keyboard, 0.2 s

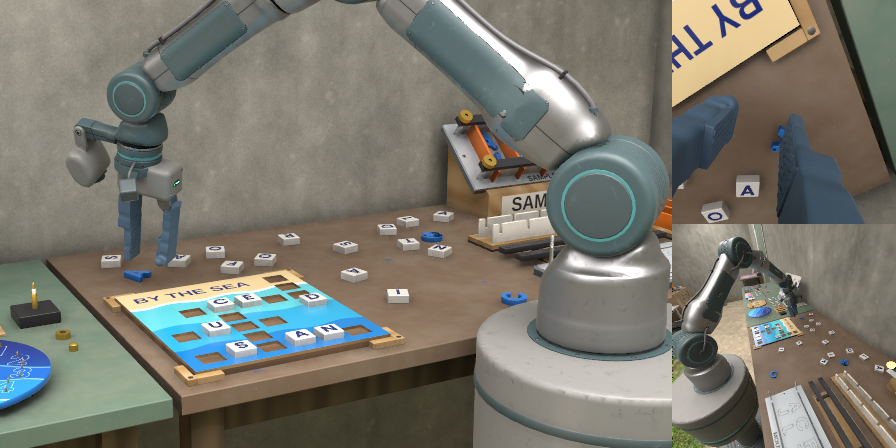R -293 467 1579, -11 97 19, -94 -17 31, 37. Base. Camera 528, 0 26 97, 100 0 0

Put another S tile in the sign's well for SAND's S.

> a23 f4 w35 i2 q7
